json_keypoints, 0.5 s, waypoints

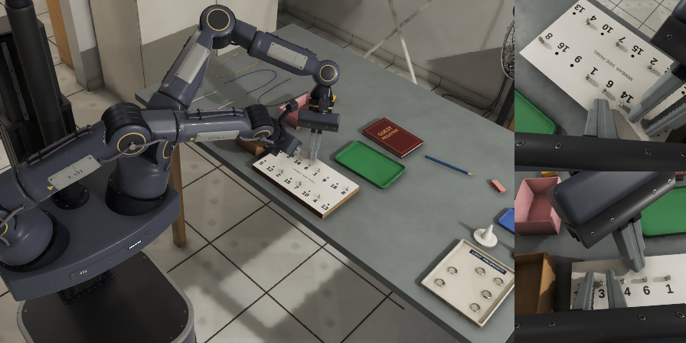R 236 538 821, -5 67 -74, 100 8 0, 16. L 285 569 813, 34 -42 -84, -77 -63 0, 0. Camera 989 -282 1744, -54 50 -68, 65 76 4
{"right": {"points": [242.0, 457.9, 910.0, 217.9, 536.6, 820.9, 253.2, 539.6, 821.0]}, "left": {"points": [243.4, 619.5, 914.1, 277.0, 562.7, 813.4, 292.5, 575.4, 813.4]}}

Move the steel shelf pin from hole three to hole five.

{"right": {"points": [241.1, 458.6, 907.2, 225.0, 537.5, 817.7, 245.0, 539.0, 817.7]}, "left": {"points": [242.6, 618.9, 908.4, 276.8, 562.5, 807.7, 292.1, 575.3, 807.7]}}
